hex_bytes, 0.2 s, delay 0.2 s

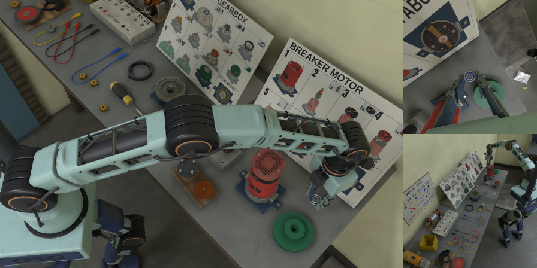R 310 940 414, 1 100 0, 43 0 -90, 31. Base. Camera 1005, 0 84 55, 100 0 0

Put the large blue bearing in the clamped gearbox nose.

78A5AB7B1800800800FFF800800800
